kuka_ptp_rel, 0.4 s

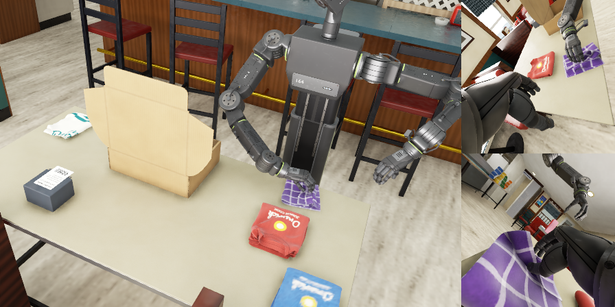R joints 46 20 -86 76 136 -37 -98, 393 108 31, -10 55 -83, -14 82 55, 19, tips 12 22 104, 18 52 106, 4 54 105, -10 56 102, -23 54 92. L joints 102 91 -112 112 108 -49 -38, 427 357 212, 0 0 -100, -65 76 0, 59, tips 13 -4 105, 18 -75 106, 3 -75 105, -10 -76 102, -23 -77 91. Torso joints 788. Base. Camera 1671 240 1031, -77 -28 -58, -40 91 9

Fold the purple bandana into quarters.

R: PTP_REL {A1 1.50, A2 0.36, A3 -1.85, A4 0.97, A5 -1.57, A6 1.39, A7 2.47}
R: GRIP(5.1)
R: SET_thumb({thumb_x 0.1, thumb_y 5.7, thumb_z 0.1})
R: SET_index({index_x 0.0, index_y -7.4, index_z -0.3})
R: SET_middle({middle_x 0.0, middle_y -5.9, middle_z 0.1})
R: SET_ring({ring_x 0.0, ring_y -4.8, ring_z 0.0})
R: SET_little({little_x -0.2, little_y -6.0, little_z 0.0})
L: GRIP(59.6)
